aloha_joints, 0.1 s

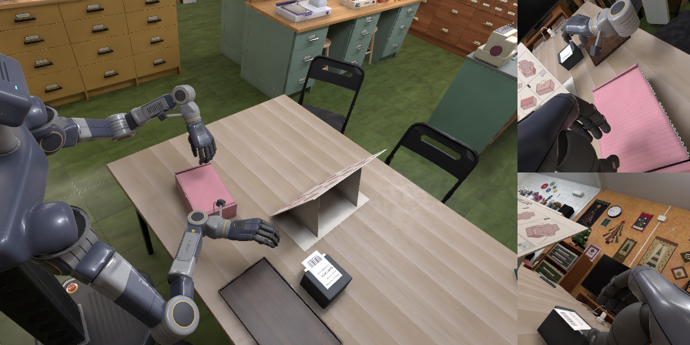R joints 49 59 -103 95 -35 -94 96, 594 -317 143, 61 -57 -55, 44 -34 83, 32, tips 15 23 125, 21 70 126, 4 71 125, -13 71 122, -27 73 109. L joints 26 65 -44 75 78 -98 -46, 532 102 167, 0 0 -100, -13 99 0, 30, tips 15 -24 124, 21 -70 126, 4 -69 125, -12 -70 122, -28 -72 109. Torso joints 466. Base. Camera 197 -702 992, 43 55 -71, 85 -52 11
[0.456, 1.138, -0.775, 1.317, 1.363, -1.702, -0.795, 0.31, 0.015, -0.024, 0.124, 0.021, -0.070, 0.126, 0.004, -0.069, 0.125, -0.012, -0.070, 0.122, -0.028, -0.072, 0.109, 0.853, 1.032, -1.791, 1.665, -0.614, -1.640, 1.669, 0.34, 0.015, 0.023, 0.125, 0.021, 0.070, 0.126, 0.004, 0.071, 0.125, -0.013, 0.071, 0.122, -0.027, 0.073, 0.109, 0.466, 0.000, 0.000, 0.000]

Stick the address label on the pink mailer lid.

[0.457, 1.135, -0.775, 1.318, 1.362, -1.701, -0.796, 0.31, 0.015, -0.025, 0.124, 0.021, -0.069, 0.126, 0.004, -0.069, 0.125, -0.012, -0.069, 0.122, -0.028, -0.072, 0.109, 0.780, 1.016, -1.770, 1.413, -0.664, -1.557, 1.816, 0.34, 0.015, 0.023, 0.125, 0.021, 0.070, 0.126, 0.004, 0.070, 0.126, -0.013, 0.071, 0.122, -0.027, 0.073, 0.109, 0.467, 0.000, 0.000, 0.000]
